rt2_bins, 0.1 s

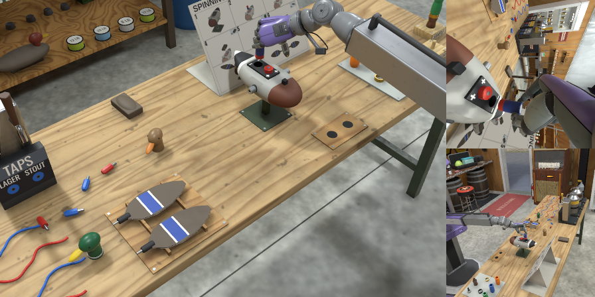R 937 304 235, 73 -2 -68, 5 100 3, 4, tips 15 30 121, 15 65 123, 7 33 70, -7 29 64, -17 31 56. Base. Camera -121 933 1043, 64 -30 -71, -44 -90 -1

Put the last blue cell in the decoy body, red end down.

0 128 128 127 127 128 128 255 128 128 128 128 128 128 128 128 128 128 128 128 128 128 128 128 128 128
